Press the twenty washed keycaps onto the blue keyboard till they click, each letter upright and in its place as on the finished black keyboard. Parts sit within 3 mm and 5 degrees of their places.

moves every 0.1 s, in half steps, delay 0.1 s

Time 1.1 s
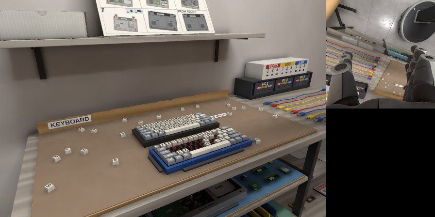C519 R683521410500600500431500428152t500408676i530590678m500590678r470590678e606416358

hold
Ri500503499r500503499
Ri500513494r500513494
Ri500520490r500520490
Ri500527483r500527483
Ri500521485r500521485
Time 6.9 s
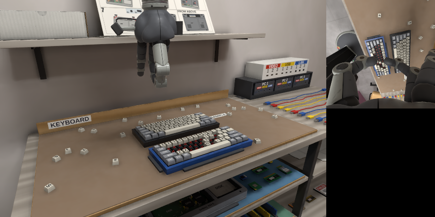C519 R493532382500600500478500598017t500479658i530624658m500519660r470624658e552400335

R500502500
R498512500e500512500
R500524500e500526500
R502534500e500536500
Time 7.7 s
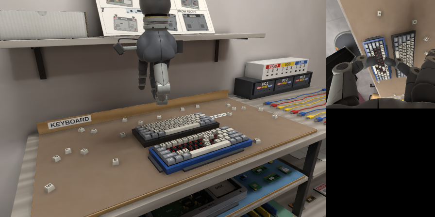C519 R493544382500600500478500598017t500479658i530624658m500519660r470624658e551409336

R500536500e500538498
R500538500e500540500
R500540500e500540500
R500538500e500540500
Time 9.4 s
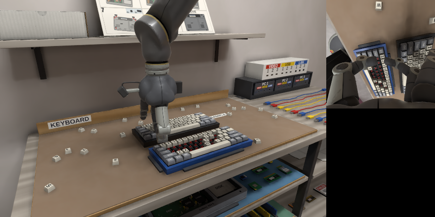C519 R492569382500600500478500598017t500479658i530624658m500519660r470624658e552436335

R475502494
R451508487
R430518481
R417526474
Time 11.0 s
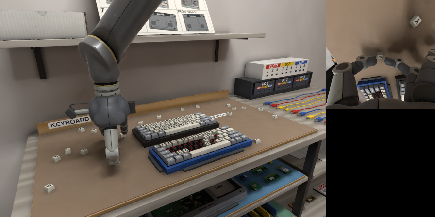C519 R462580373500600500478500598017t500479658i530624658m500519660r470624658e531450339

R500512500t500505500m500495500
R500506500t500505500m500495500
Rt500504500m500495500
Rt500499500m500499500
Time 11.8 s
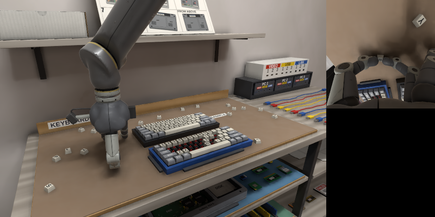C519 R463582374500600500477500597008t500482658i530620661m500514660r470620661e531450340

R532478509500466500500i500493505r500493505
R542476510498448500500i500495504r500495504
R549478513498438500500i500499501r500499501
R551478512500432500500
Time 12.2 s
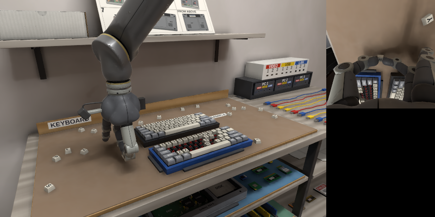C519 R470578375500600500449500586008t500483658i530612668m500514660r470612668e537446341

R551478512500430500500e552482512
R550480510500432498500
R549484513500432498500
R547486513500430500500
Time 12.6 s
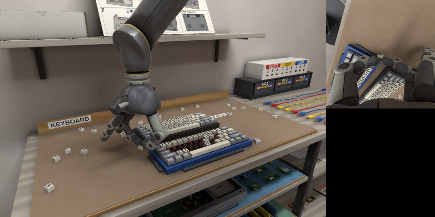C519 R482573378500600500412500547008t500483658i530617664m500514660r470617664e548442342

R549486513500430500500
R551486512500432498500
R551490512500432498500
R550496510498432498500
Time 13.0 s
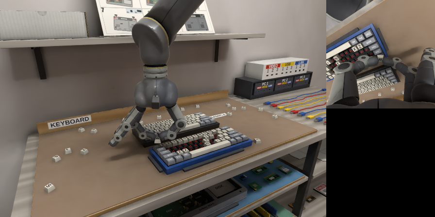C519 R494570381500600500401500488008t500483658i530617664m500514660r470617664e560438343

R547504513498442500500
R540510512500454500500
R525518506500472498500
R512520502500490498500
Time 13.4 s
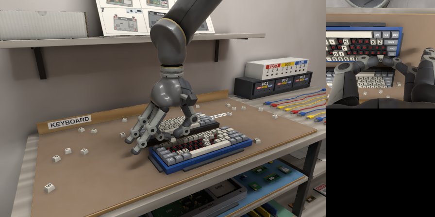C519 R503572383500600500411500454008t500483658i530617664m500514660r470617664e566438345

R504514501
hold
hold
hold
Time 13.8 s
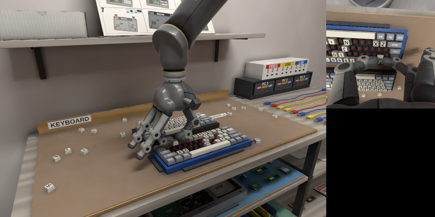C519 R503574384500600500412500453008t500483658i530617664m500514660r470617664e566439346

R500508500
R500516498
R500516498
R500510500
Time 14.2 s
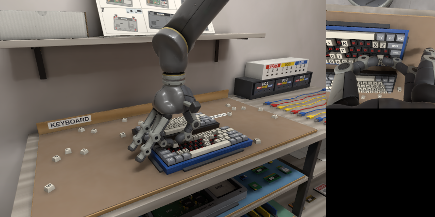C519 R503577383501600499411500453008t500483658i530617664m500514660r470617664e565440347

R500506500
hold
Rt500501500m500499500
Rt500499500m500501500
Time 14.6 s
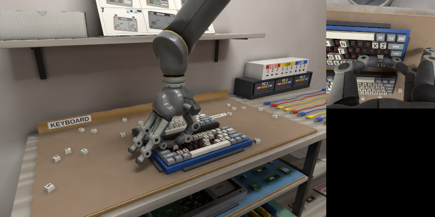C519 R503577383501600500412500453008t500483658i530617664m500514660r470617664e564440347

Rt500497500m500502500
hold
Rt500499500i500504497m500502500r500504497
Rt500497500i500506495m500504500r500506495
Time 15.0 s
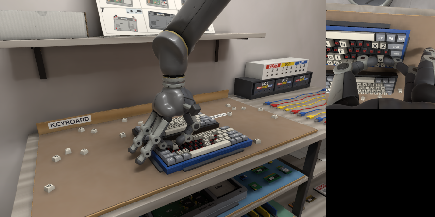C519 R503577383500600500412500453012t500480658i530617664m500516660r470617664e564440347

R500494500t500489501m500512500
R500488500t500486500i500505495m500515500r500505495
R500486500
R498488500i500503497r500503497
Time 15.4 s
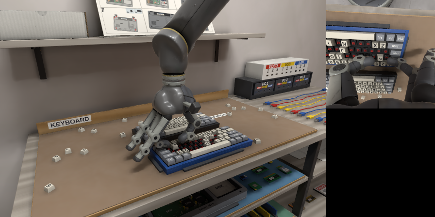C519 R503575383500600500412500453038t500469658i530620661m500530660r470620661e565439346

Ri500503497r500503497
R500498500i500503497r500503497
Ri500503497r500503497
Ri500503497r500503497
R498498498500500502500t500497501i500503497m500503500r500506494
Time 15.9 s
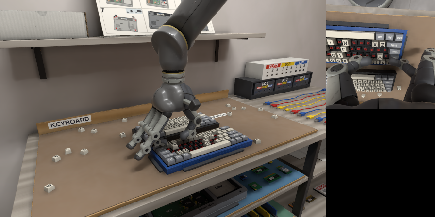C519 R503574383500600500412500453043t500466658i530618663m500532661r470618663e565439346

R487490494499500506500t500494507i500503497m500511513e512500502
R476480488495500509500t500488515i500503497m500509514
R467478483494500511500t500490514i500505496
R462480480492500513500m500504505
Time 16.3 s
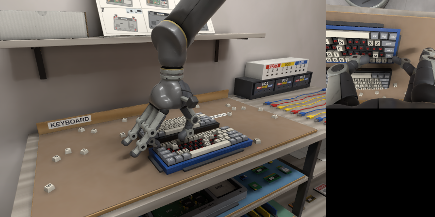C519 R498571381494600497412494454063t500456671i530616664m500542674r470619662e568438346

R469486483494500513500t500497504r500506495
R480494491495500509500i500505495
R489498496t500502499i500504496
Rt500500499i500504496
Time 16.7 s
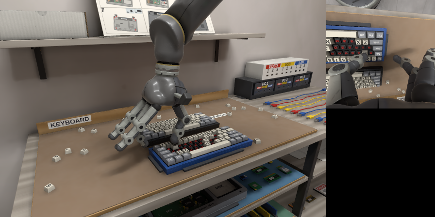C519 R493569378488599493412486454070t500452675i530620661m500546676r470624658e569438346

R500506500i500503497
R502512500t500499500
R500522500
R500530500i500503497
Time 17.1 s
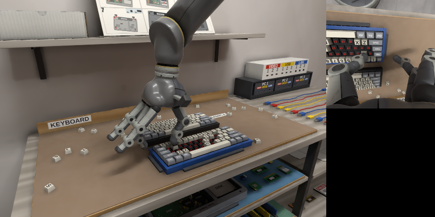C519 R493571378489599494412487454070t500453674i530619662m500546676r470625657e568439347

R498538498i500503497
R498542498i500503497
Ri500507494
R497538496t500496503
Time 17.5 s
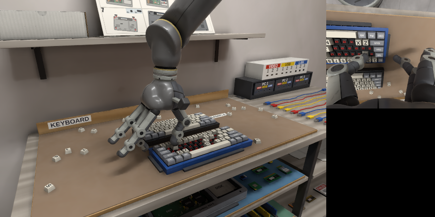C519 R493572378492600497412491454068t500455672i530618663m500546676r470625657e565439347

Ri500508493
Rt500495504i500503497
R498530498
R498502498t500495504
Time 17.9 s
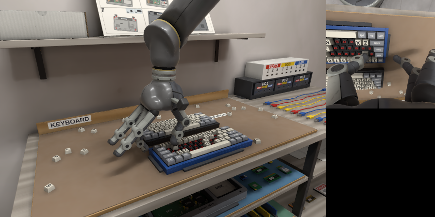C519 R493572378493600497412492454068t500454673i530625657m500546676r470625657e565439346

R498474498t500500498m500495494
R502468500t500508490m500488484
R502478502t500512483m500489485
R492492515501500504500t500511486m500490491
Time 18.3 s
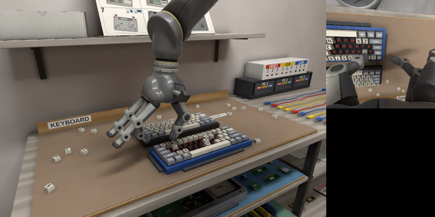C519 R493567378489599494412487454051t500460666i530625657m500534663r470625657e569438345

R485496535506500501500t500507491m500490497
R474496565516500500500t500504497m500494500
R462500591526504500500t500503500m500495500
R452506611532512499500t500503501m500495500
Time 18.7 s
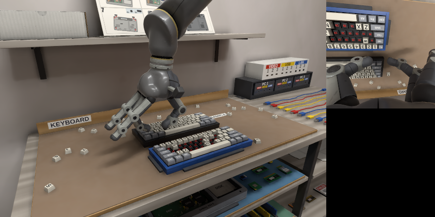C519 R487566392488599505412492454034t500468656i530625657m500526660r470625657e564440347

R450510619535522501500t500505502
R448518623535538507500t500503500m500499499
R452526619534550513500t500503500i500495504m500498499r500497502
R459534598527550516500t500504500i500500501m500499500r500500499
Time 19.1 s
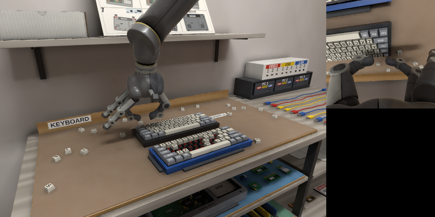C519 R476570419490594532402497478027t500472658i530624658m500522660r470624658e548448351

R467540574521542515500t500501500m500500501r500501499e437542512
R481536547514526510500t500501499i500499501m500497499r500500501e457532511
R491528522507510505500t500503500i500501499m500500501r500501499
R497514505t500502500i500500501m500498499r500498502
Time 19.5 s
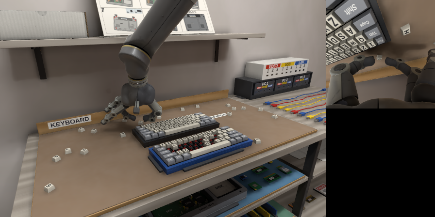C519 R472578431492591542400491499023t500474657i530623658m500520660r470623658e539455354

Ri500502498m500501500r500501499
R500500500t500501500m500501500r500504496
Ri500501499r500503497
R500502502r500504497
R501504508
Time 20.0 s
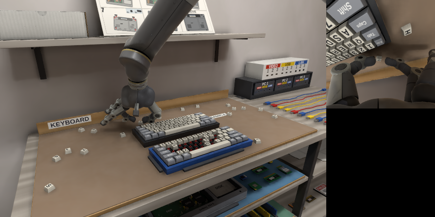C519 R472579431491590542400491499022t500476658i530625657m500521660r470622660e538455354

R500506514r500502498
R501510520
R502512524
R500512524
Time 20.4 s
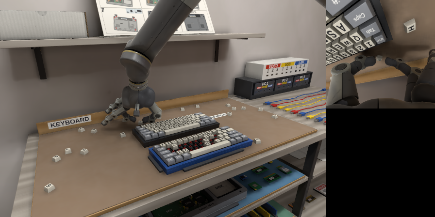C519 R472581435491590542400491499022t500476658i530625657m500521660r470625657e538458356

R501512520t500504500m500496500
R500506514t500505500m500495500
R501502506m500495500
Rt500504500m500495500
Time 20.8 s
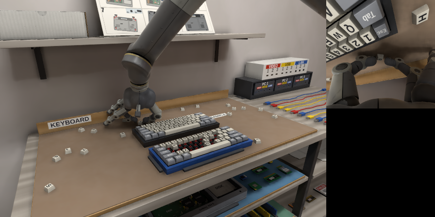C519 R472582439491590542400491499015t500479658i530625657m500518660r470625657e538460358

Rt500503500m500495500
Rt500503500
Rt500504500
Rt500501499i500498502m500497498r500498502
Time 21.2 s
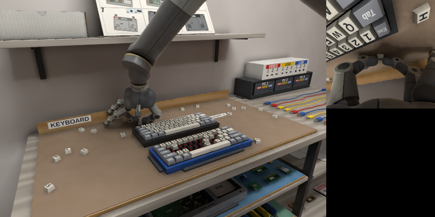C519 R472582439491590542400491499009t500482658i530625657m500514661r470625657e538460358

Ri500495505r500494505
Ri500493506r500493506
R500498500i500492506r500494505
R503488495i500495504r500494504
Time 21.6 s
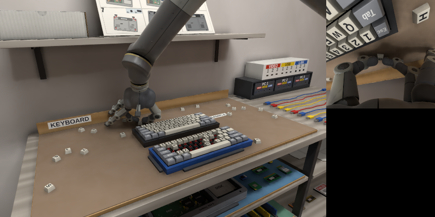C519 R472582439491590542400491499009t500481658i530617663m500514660r470618663e538460358

R508474485500504502500t500502499i500494504m500497499
R520462456496518503500r500496503
R531458428494534501500r500497502
R542464406494550501500
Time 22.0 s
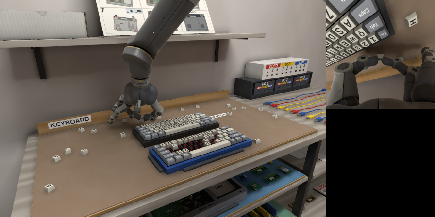C519 R475576432494591542401489509009t500481658i530612667m500514660r470613666e540455354

R546474396496560501500
R550484391498564500500
R550492391500564500500
R550498391502564498500
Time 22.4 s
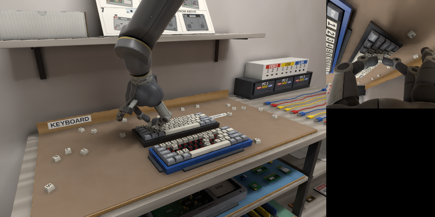C519 R486571409510592539415488551009t500481658i530611667m500513660r470611667e539444338

R550502393504562497500e495484454
R542506406506552497500
R535510426506540497500
R525514450504524497500
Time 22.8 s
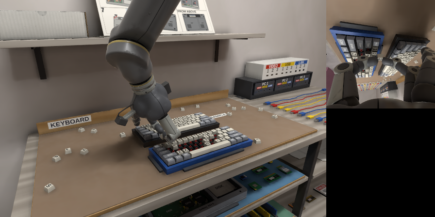C519 R497572385527590535446485583009t500481658i530611667m500513660r470611667e537439325

R514514472500510498500
R506508489
R502502498500502498500
hold
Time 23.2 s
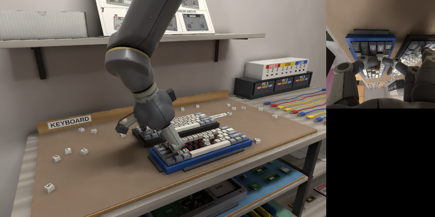C519 R499574382530589534450485585009t500481658i530611667m500513660r470611667e537439324

hold
R500504500493486497500
R498506502489474494500
R498508502493482495500
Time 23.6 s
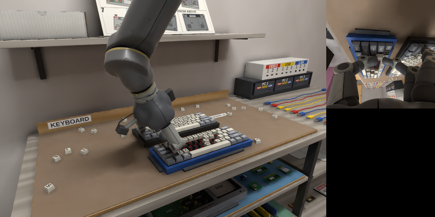C519 R499574382529590533441490580009t500481658i530611667m500513660r470611667e537439325

R500508500i500499501
R500508500
R500506500
R500504500
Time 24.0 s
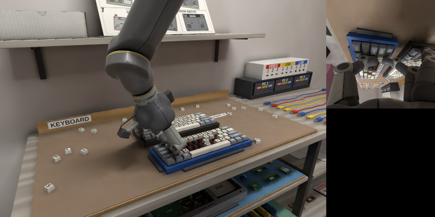C519 R499576382529590533439491579009t500481658i530611668m500513660r470611667e536440326

R502504500m500498499
Rt500501500m500499500
Rt500499500m500501500
Rt500497500m500502500
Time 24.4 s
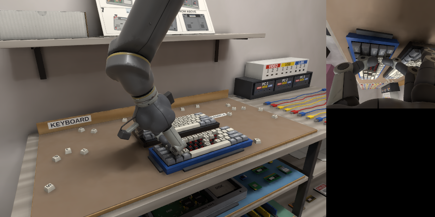C519 R499577382529590533439491579009t500481658i530611668m500514660r470611667e536440326

hold
Rt500498500
R500500500t500496500m500504500
R500496500t500487501i500506496m500513500r500507495
R500492500498500502500t500481500i500510492m500516500r500510493
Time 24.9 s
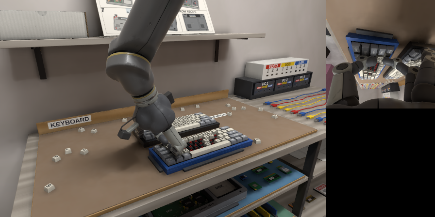C519 R499576382529590533439491579014t500479658i530611668m500516660r470611667e536440326

R500494502494504511500t500487500i500511491m500512500r500510492
R502496502489506520500t500496500r500507494
R502498502484508525500i500505496
R502496502482510527500r500503498
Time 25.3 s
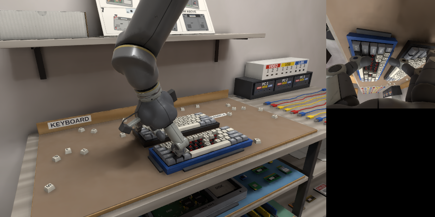C519 R499575382522593528442490581043t500465658i530622659m500531660r470622659e540438327

R502496502480510529500t500501500
R500496502480510529500
R500498502483508523500
R500498502488506516500
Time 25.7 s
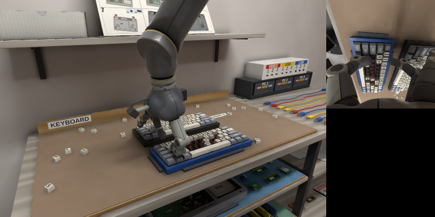C519 R499575382502599512451490587042t500466658i530625657m500531660r470625657e553435332

R500498500493504509500
R500500500497500505500
hold
hold
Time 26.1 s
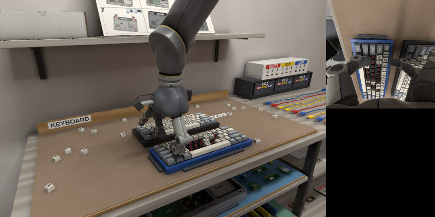C519 R499574382496600508453491588042t500466658i530625657m500531660r470625657e555435333

Rt500505500m500496500
R500502500t500513500m500488500
Rm500488500
R500502500t500510500m500493500
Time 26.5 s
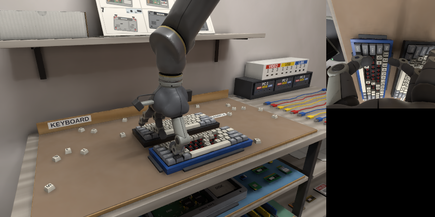C519 R499575382496600507453491588028t500473658i530625657m500524660r470625657e555435333

R502502500t500506500m500495500
R502504500t500496499i500498501m500497499r500499501
R500502500500502500500t500498500i500500499m500497500r500500499
R500502500t500498499i500501499m500499499
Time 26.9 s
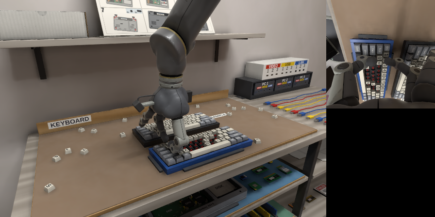C519 R499575382496600507453491588016t500479658i530624658m500518660r470624657e555435334

R500502500t500502499i500498502m500498499r500499501
R500502500t500501500i500501500m500499500r500503497
R500502500t500502500i500497503m500498500r500502498
R500502500t500503501i500501499m500501501r500504496
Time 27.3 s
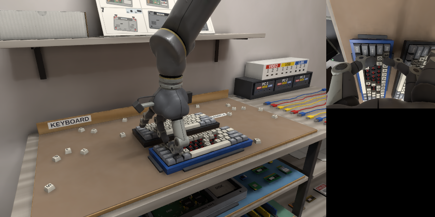C519 R499576382496600507454492588015t500478657i530624657m500516659r470621660e554435334

R500504500t500502500i500499501m500498500r500503497
R500506500t500503500i500502498m500497500r500505495
Rt500505500m500495500
Rm500496500
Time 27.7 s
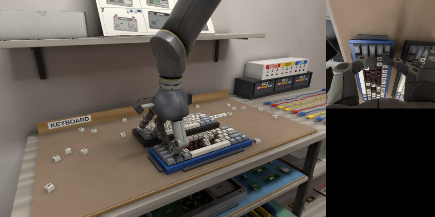C519 R499577382496600507454492588010t500481657i530624658m500514660r470620661e554436334

Rt500504500m500495500
Rt500499500m500498499r500505496
Rt500500499i500495504r500502498
Ri500493506m500498498r500500499
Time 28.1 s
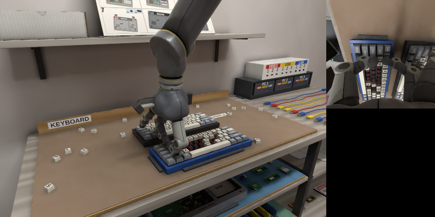C519 R499577382496600507454492588007t500483658i530625657m500513661r470620661e554436334

Ri500493506r500499501
Ri500497503
R500500500i500502498m500499500
R500498500t500499500i500504496m500501500
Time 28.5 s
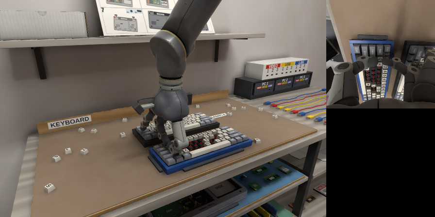C519 R499577382496600507454492588007t500482657i530618663m500512660r470618663e554436334

R500494502t500497500m500503500
R500490500t500496500i500502498m500504500
R500490500t500488501i500502498m500513500r500503498
R500492500t500485501i500502498m500517500r500504496
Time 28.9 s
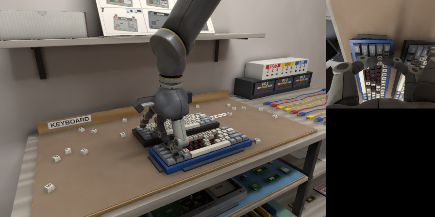C519 R499576382496600508454491588012t500480657i530621659m500515660r470619662e555435334

Rt500489500i500503498r500504496
Rt500494500i500502499r500504496
R500500500
Rr500503497
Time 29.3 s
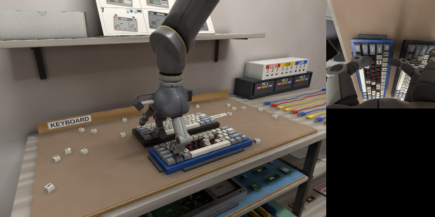C519 R499575382496600508454491588041t500467657i530625657m500531660r470619662e555435333

R498498502t500495503m500506505
R492490513502500502500t500492511m500510515r500503497
R486482526504500501500t500487516r500503497
R483478535504498501500t500490513m500507509r500503497
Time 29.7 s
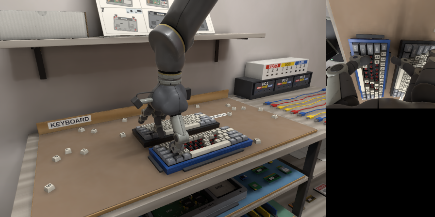C519 R497572385495599509454490588060t500458667i530625657m500541673r470617664e555435333

R482480537505498503500m500504504
R485486531505500503500r500505496
R489494522t500498501r500506495
R493502509t500500499
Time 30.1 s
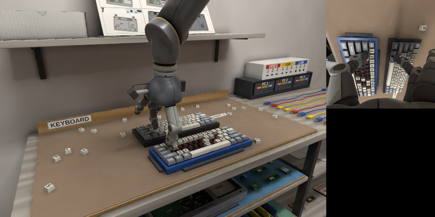C519 R494569392494599512454487588071t500451675i530625657m500546677r470618663e554436335

R498512502t500501499r500505496
R500522500r500505496
R500532500r500505496
R500538500r500504496
